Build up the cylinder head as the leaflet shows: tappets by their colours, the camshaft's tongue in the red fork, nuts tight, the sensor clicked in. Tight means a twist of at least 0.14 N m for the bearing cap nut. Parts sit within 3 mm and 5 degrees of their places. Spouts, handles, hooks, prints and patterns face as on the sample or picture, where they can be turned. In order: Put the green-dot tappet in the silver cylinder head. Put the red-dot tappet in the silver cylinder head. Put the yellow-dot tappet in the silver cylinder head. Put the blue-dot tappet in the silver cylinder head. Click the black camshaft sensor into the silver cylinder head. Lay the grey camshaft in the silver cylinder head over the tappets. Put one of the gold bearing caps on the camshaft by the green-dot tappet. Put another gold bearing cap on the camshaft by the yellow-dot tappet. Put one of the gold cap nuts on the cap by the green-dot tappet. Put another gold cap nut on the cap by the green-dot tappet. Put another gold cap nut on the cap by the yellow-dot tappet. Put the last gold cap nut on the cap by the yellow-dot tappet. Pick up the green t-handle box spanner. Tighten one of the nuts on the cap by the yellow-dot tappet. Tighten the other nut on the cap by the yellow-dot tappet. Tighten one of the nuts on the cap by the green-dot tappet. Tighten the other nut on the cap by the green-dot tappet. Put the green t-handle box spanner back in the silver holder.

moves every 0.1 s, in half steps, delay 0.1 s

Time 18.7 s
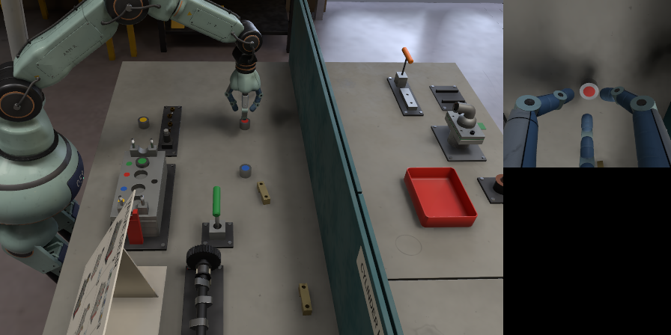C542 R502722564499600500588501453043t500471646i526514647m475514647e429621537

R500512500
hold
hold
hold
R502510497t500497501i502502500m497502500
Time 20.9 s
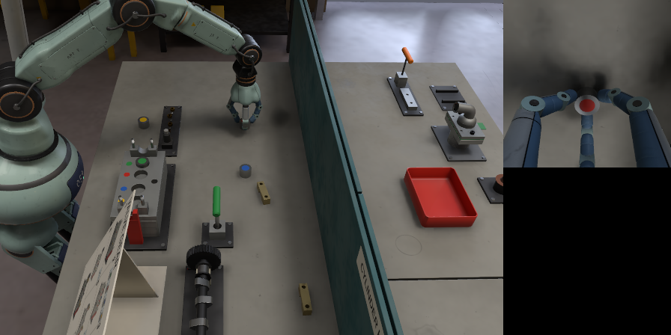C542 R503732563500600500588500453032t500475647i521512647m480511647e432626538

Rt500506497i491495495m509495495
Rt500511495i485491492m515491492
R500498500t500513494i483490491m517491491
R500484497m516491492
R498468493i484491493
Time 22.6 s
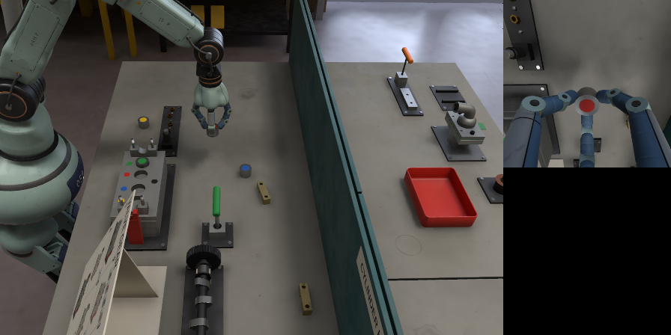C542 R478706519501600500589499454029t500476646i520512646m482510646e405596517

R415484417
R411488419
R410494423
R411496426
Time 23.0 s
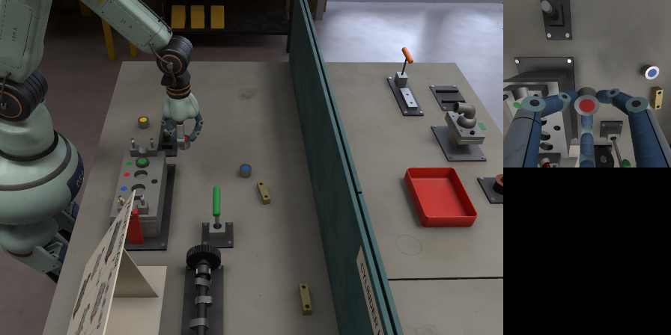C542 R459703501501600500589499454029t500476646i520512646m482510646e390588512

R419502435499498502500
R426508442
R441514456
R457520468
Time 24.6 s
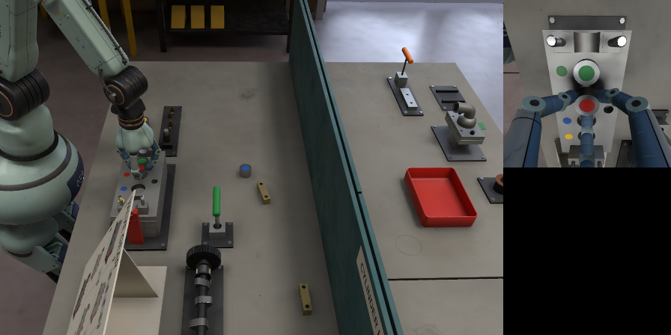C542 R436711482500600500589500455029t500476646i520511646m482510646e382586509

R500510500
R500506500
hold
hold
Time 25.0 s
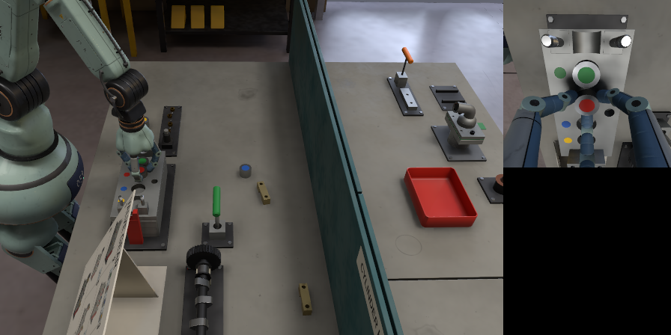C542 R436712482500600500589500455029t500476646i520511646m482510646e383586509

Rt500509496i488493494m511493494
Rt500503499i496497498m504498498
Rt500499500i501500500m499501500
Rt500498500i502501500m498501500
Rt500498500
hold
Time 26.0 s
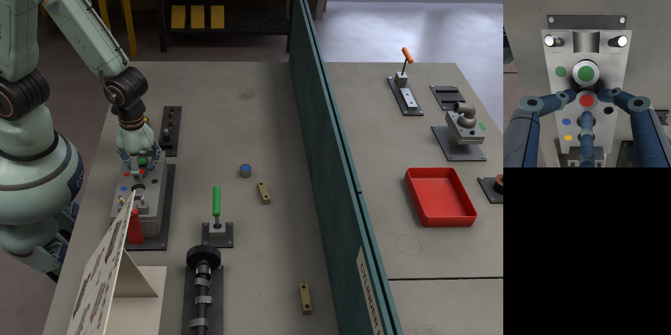C542 R436710482500600500589500455035t500474646i522512646m479512646e382586509

R498452513500498500500t500499500
R496448532500492500500
R493444557500488500500
R487456588500484500500
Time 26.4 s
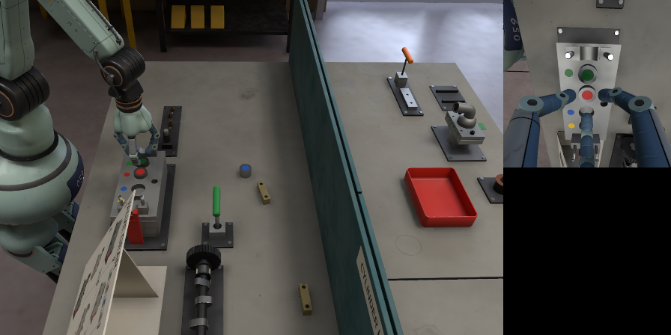C542 R435699488500600500591500458038t500473646i523513646m477513646e373584513

R483472607502480501500
R483488617502476501500
R483500620502476501500
R482512618502476501500
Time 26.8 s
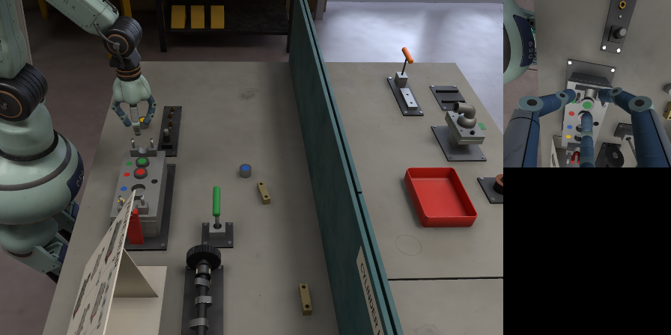C542 R431694511500600499596500473038t500473646i523513646m476513646e361582516

R482522618502476501500
R482532618502478501500
R484538615503478500500
R483548610503478500500
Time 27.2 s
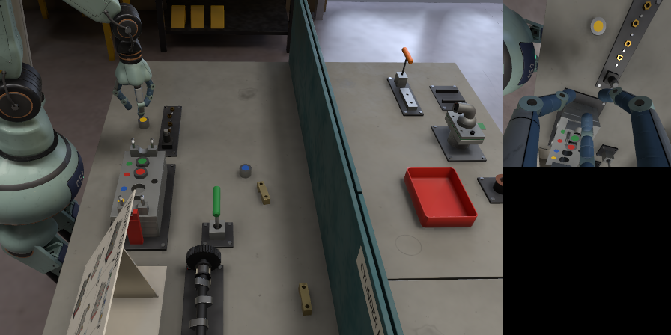C542 R427699536500600498599500489038t500473646i523513646m476513646e362582514

R483556607503480502500
R486566596503482502500
R489570579503484500500
R491568556503488500500
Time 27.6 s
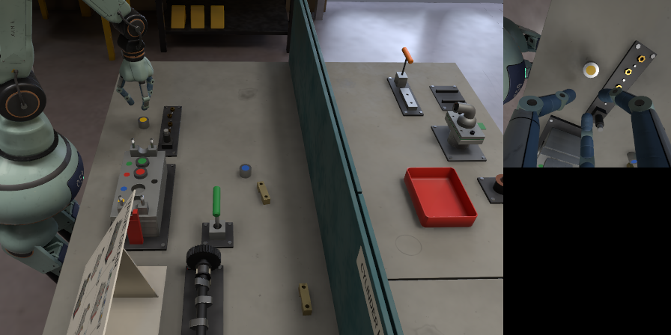C542 R424711557500600499600500504038t500473646i523513646m476513646e376584521

R493562532
R496548515503498500500
R499534504
R500518500
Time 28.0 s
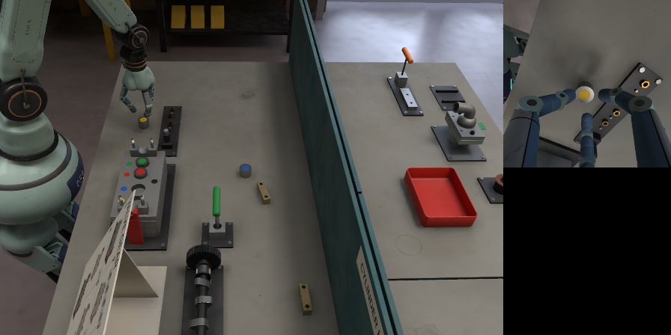C542 R422723564500600499600500508038t500473646i523513646m476513646e387589530

hold
hold
R501512498t500493500i506503500m494503500
R502522497i507504500m494504500
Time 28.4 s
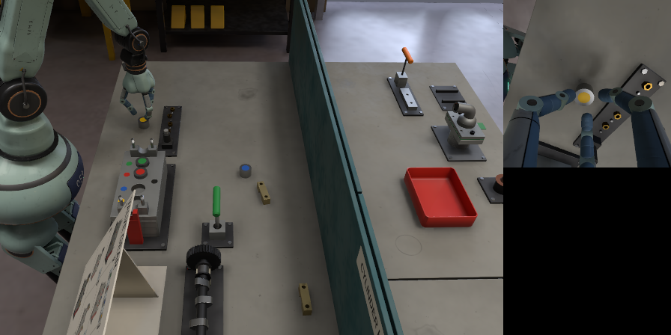C542 R423725564500600500600500508039t500473646i524513646m476513646e388589532

R502526497t500494500
R501526498
R500522500i501501500
R500516500
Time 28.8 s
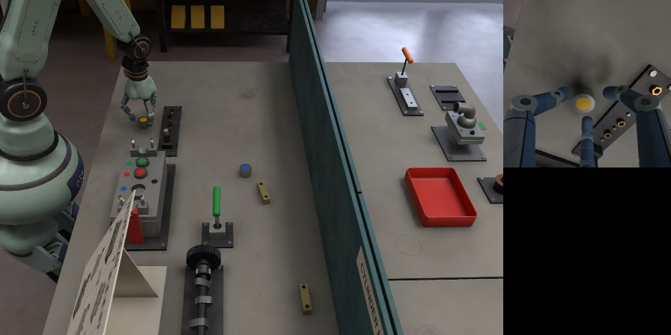C542 R423731563500600500600500508053t500466646i530517646m471517646e392592534

R500510500
hold
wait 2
Rt500504500i496498500m504497500
hold
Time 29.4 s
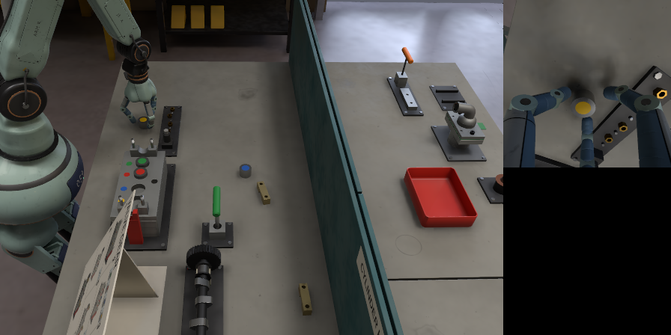C542 R423732563500600500600500508053t500466646i530517646m471517647e394593536

Rt500504500i496498500
Rt500504500i496498500m504498500
Rt500504500i496498500m504498500
Rt500504500i496498500m504498500
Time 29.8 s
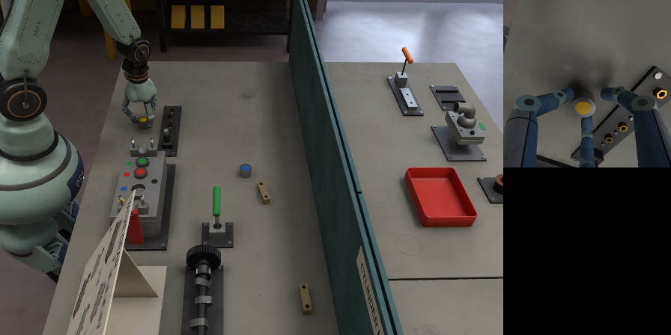C542 R423732563500600500600500508043t500471646i526515646m475514646e394593536

Rt500504500i496498500m504498500
Rt500499500i496497500m500499500
Ri496497500m499500500
Ri496497500
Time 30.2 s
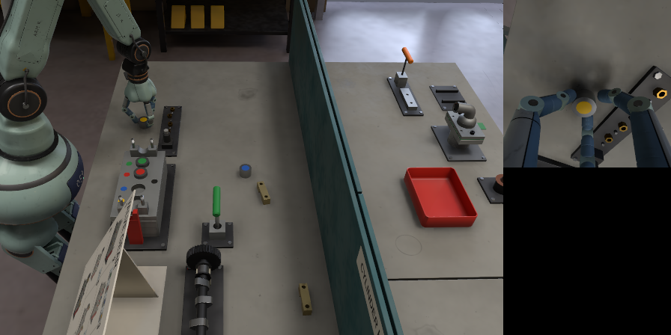C542 R423732563500600500600500508036t500473647i521513646m478514647e394593536

Ri496498500
Ri496498500
Ri496498500
Ri496498500
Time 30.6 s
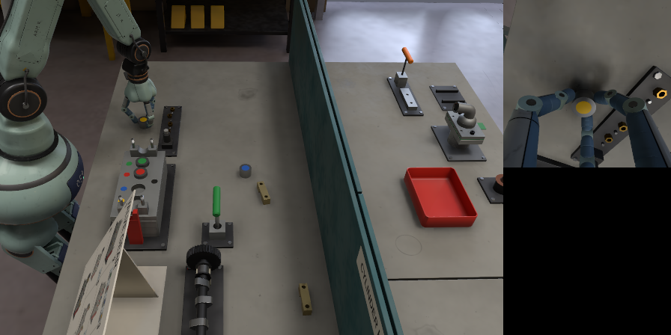C542 R423732563500600500600500508034t500472646i517510647m477514647e394593536

Ri496497500
Rt500503499i496498498m505497498
Rt500506498i493496496m509495497
Rt500507498m510495497
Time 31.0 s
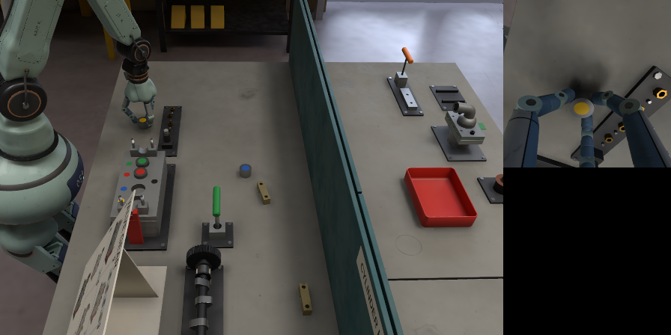C542 R423732563500600500600500508031t500472646i514508647m476513647e394593536

R501490498t500508498i493496496m510494496
R500476497t500509497i491495495m511493495
R501460488500498500500
R506446475m511492495
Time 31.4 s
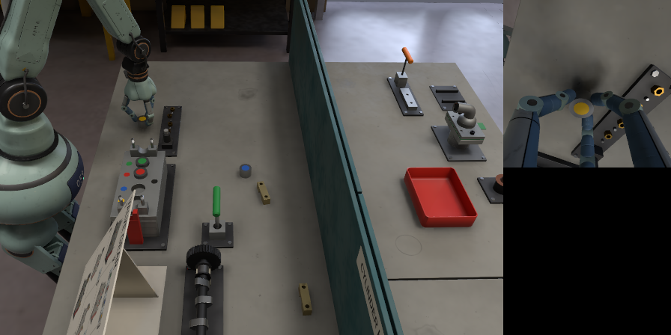C542 R423730563500600500600500508028t500473646i513507646m479513646e392592534

R510436453500496500500t500509497
R514432431500494500500t500510496i489494494m513491494
R517432413499492502500t500512495i488493492m514490493
R518434402499490502500i487493492m515490492
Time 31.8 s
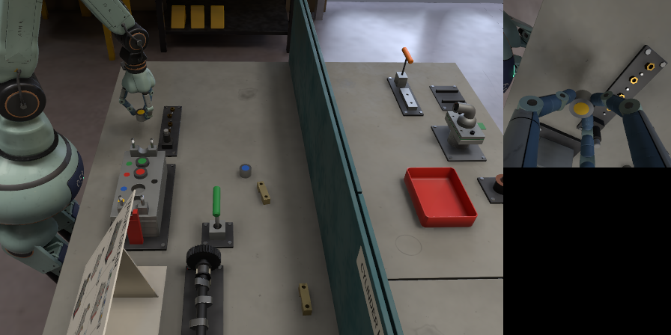C542 R425717553500600501599500511028t500473646i512507646m479513646e381586523

R520438396497490500500
R520444393498488499500i488493493
R520446390497484500500
R520448390497482500500
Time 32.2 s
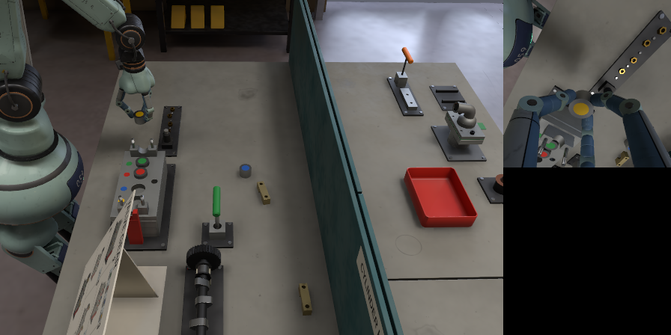C542 R429703531500600501598500519027t500474646i512507645m479513646e367583515

R517456390497478500500
R515464386497472500500
R510482386497470500500
R506504385497470500500
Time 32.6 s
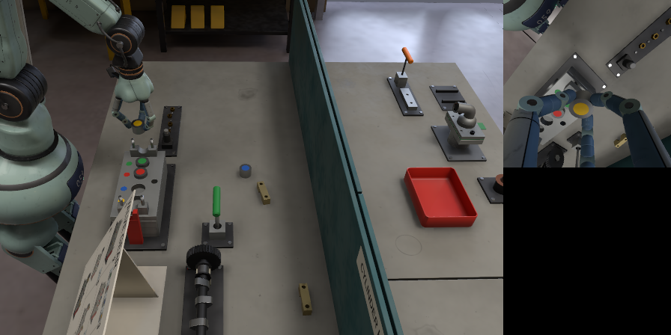C542 R433693507500600501593500536027t500474646i512507645m479513646e362582516

R506522382497472500500
R507532383497476500500
R506536388497482500500t500512495i489493494m514489493
R506536398497486500500
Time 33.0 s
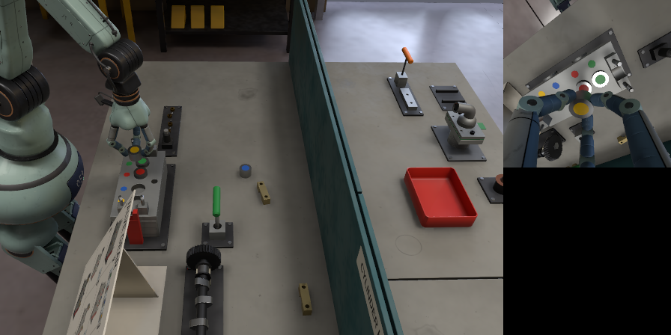C542 R434696482500600501584500554027t500474646i512507645m479513646e372583514

R505536414497490500500
R505534434497494500500
R503532455498496499500
R501530478
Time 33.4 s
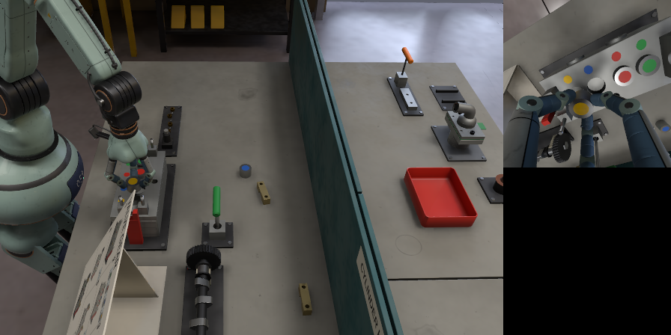C542 R436704463499600501580500560027t500473646i512507645m479513646e383587504

R500522493497498500500
hold
R500502500
hold
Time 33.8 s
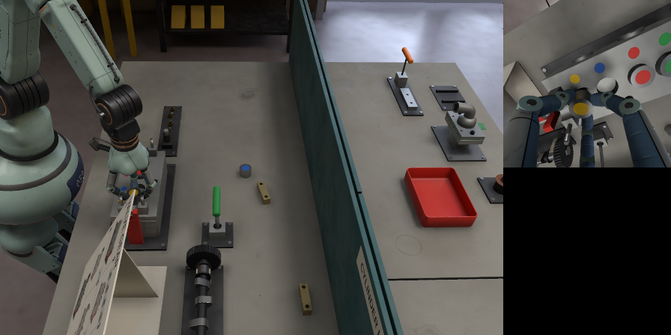C542 R436708461499600500579500562027t500473646i512507645m479513646e386588502

hold
R502502501
R502504504
R502508504
R500508503
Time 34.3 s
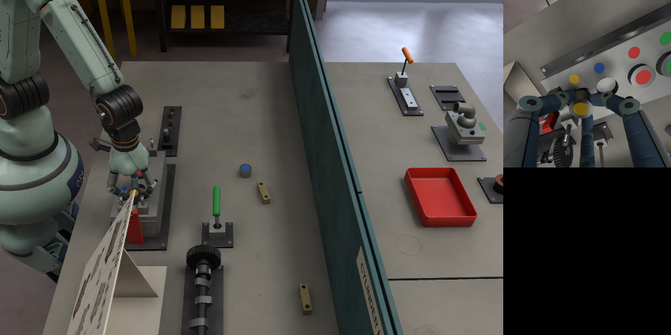C542 R436709461500600500579501562027t500473646i512507645m479513646e387588502

R499508502
R499510502
R500510500
R500508500
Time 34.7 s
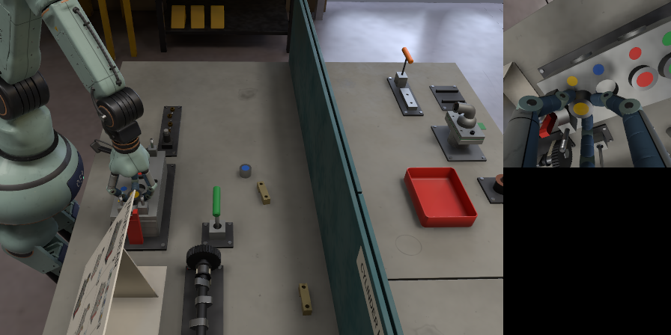C542 R436711461500600500579501562027t500473646i512507645m479513646e388589501

R500506500t500513495i490493495m514488493
hold
hold
hold
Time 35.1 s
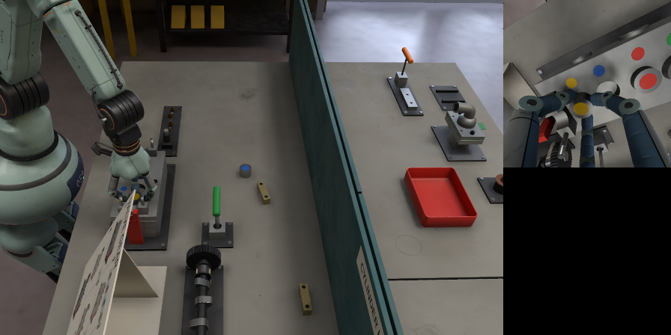C542 R436712461500600500579501562028t500473646i512507646m479512646e389589500

R500500500t500507498i495497497m507494497
Rt500501500i500500499m501500500
Rt500498500i502501500m498501500
Rt500496500i503502500m496502500
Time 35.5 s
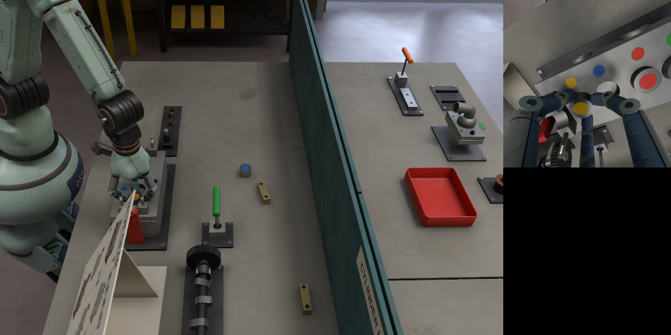C542 R436712461500600500579501562030t500472646i513507646m478513646e389589500

Rt500496500i504502500m496502500
hold
Rt500501500m498501500
Rt500503499
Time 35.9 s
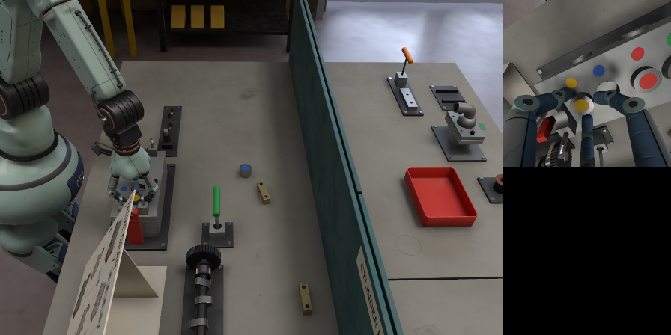C542 R436712461500600500579501562038t500468646i517509646m475515646e389589500

R500492500
R500478500
R506470505498502499500t500500501i508505500
R516472512500506500500t500499501i508505501
R530478520500512500500i507505501
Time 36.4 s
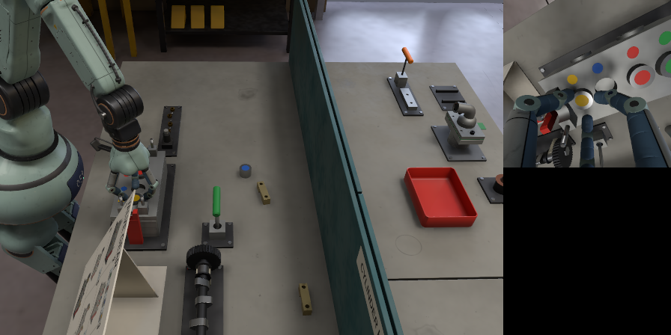C542 R437708462500600499579501561038t500471646i519510646m474515646e386588502

R544486528500518500500t500499500
R559492541500522500500i502502500
R575496551500528500500
R584500558501532498500
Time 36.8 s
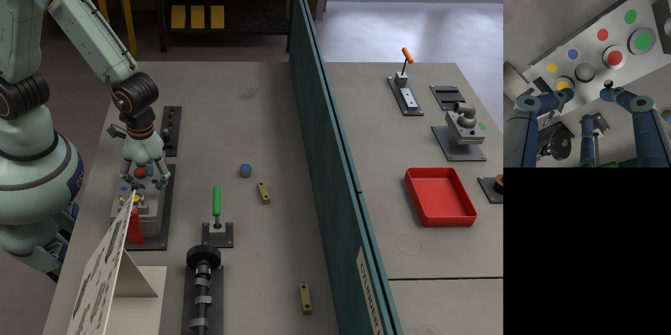C542 R446705468499600499586501551044t500470646i526515647m474515646e388588504

R589504561501534498500
R591508562501536498500
R591512562501534498500
R592516564501534498500
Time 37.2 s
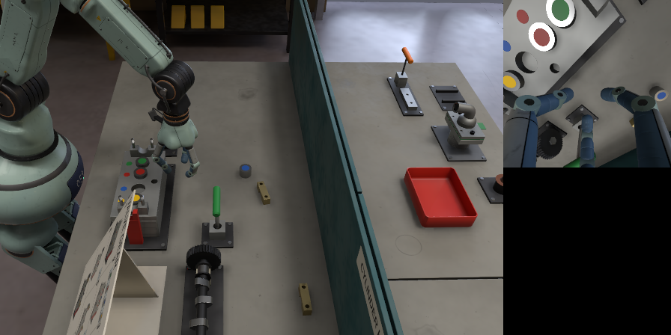C542 R465705481499600499596501528045t500470646i526516646m474515646e398593505

R590518560500534497500
R590524560500536497500
R587528560501534498500
R583534557501532498500
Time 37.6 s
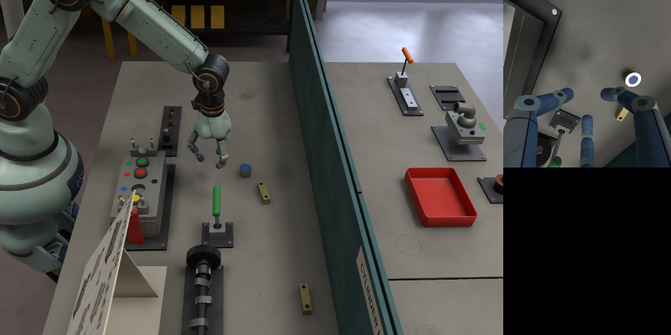C542 R484709495499600499600501501045t500470646i526516646m474515646e412601508

R576538552502530497500
R562540541502524497500
R541542525500516497500
R524540515500508497500
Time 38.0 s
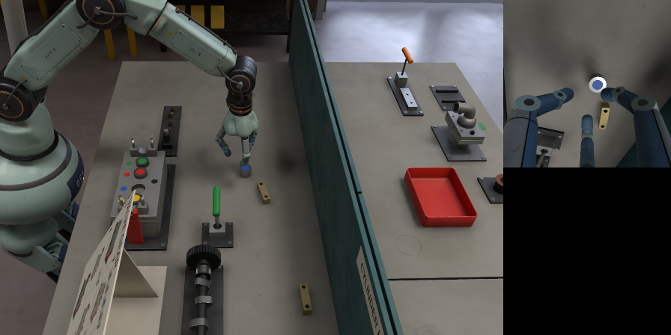C542 R501717506499600500598501480045t500470646i526516646m474515646e425613512

R510534507501504498500
R502524501
hold
hold
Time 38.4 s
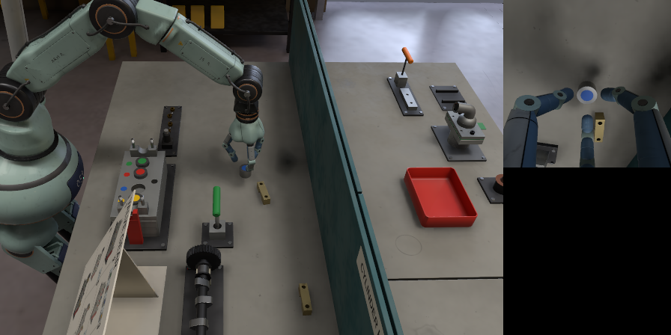C542 R504724509500600500597500475045t500470646i526516646m474515646e430618512

R500500500
hold
R500506500t500498500i502501500m498501500
R500516497
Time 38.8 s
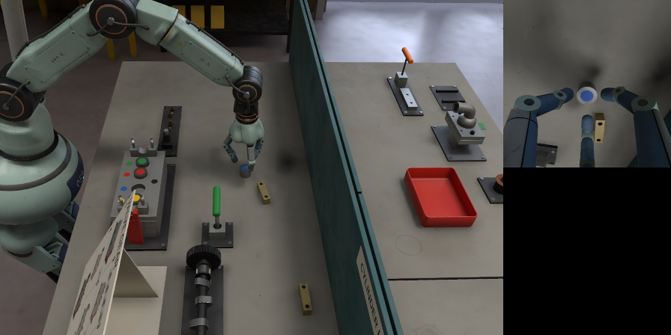C542 R504725508500600500597500475045t500470646i526516646m474515646e430618512

R501524496
R501524498
R500522500
R500520500
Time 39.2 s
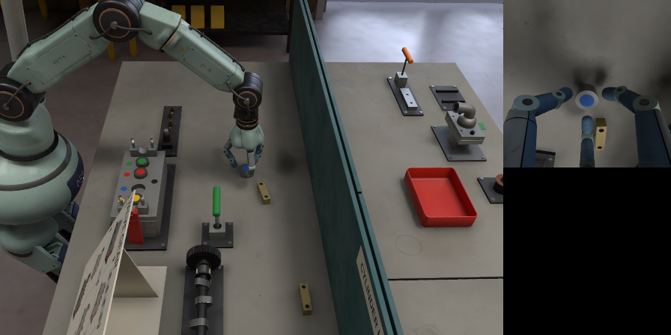C542 R504730508500600500597500475049t500468646i528517646m472516646e431620512

R500514500
hold
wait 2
Rt500504500i496497500m504498500
hold
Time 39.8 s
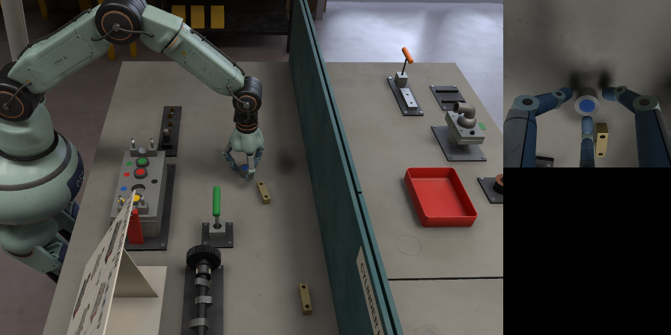C542 R504732508500600500597500475049t500468646i528517646m472516646e432621512

Rt500504500m504498500
Rt500504500i496498500m504498500
Rt500504500i496498500m503498500
Rt500504500i496498500m503498500
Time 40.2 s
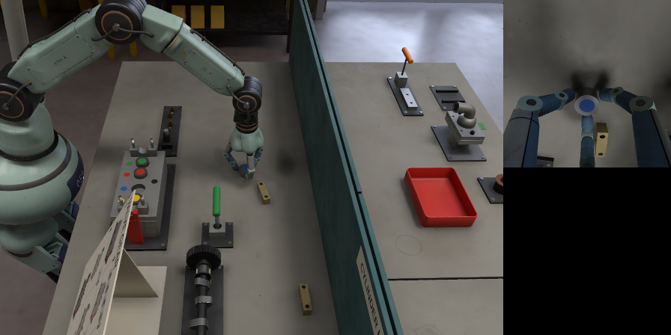C542 R504732508500600500597500476039t500473646i524514646m476514646e432621512

Rt500504500i496498500m503498500
Rt500502500i496498500m503498500
Rt500499500i501500500m504498500
Rt500505498i494496497m505497498
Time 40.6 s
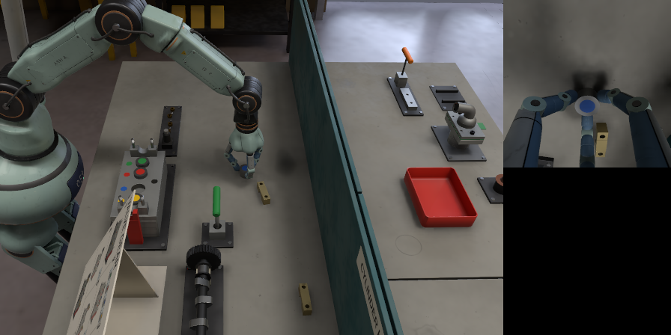C542 R504732508500600500597500476033t500476647i521512647m479512647e432621512

Rt500510496i488493494m511494495
hold
R498492499
R498474499i489493495
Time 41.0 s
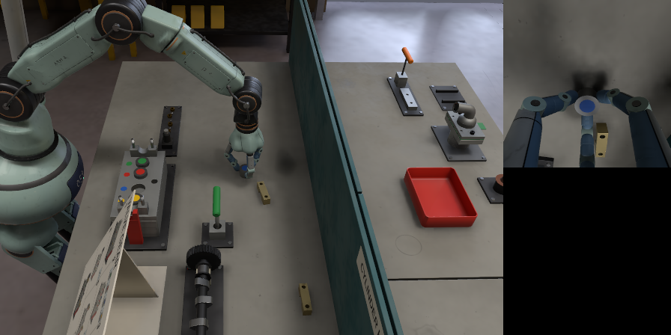C542 R504732508500600500597500476030t500477646i520512646m480511646e432621512

R491458496500504500500m510494495
R477446488500508500500
R458440476500516500500t500510496i487492494m511493494
R436438462500526500500t500512495i485491493m513492493
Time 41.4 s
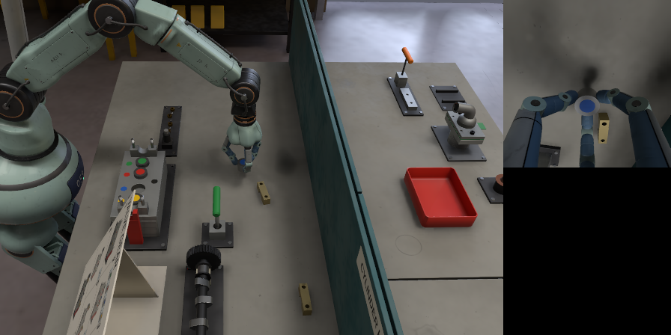C542 R502724507500600500596500473030t500477646i520512646m481511646e428616512

R420446453499532502500t500513495i484490492m514492493
R411454449499536502500
R405462447502538501500
R402470447502538501500
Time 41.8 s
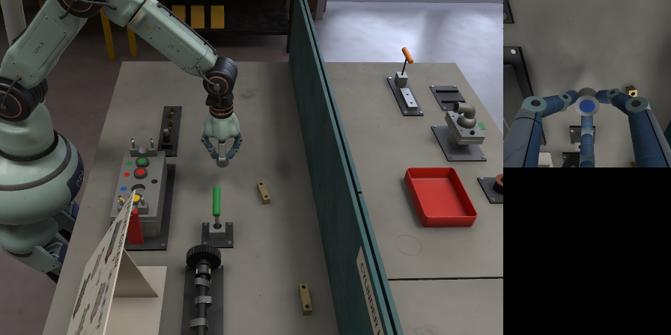C542 R485712497501600499588499452029t500477646i520511646m481511646e413602509

R403476446499538502500
R402480444499538502500
R403484446500538503500
R403488446500538503500
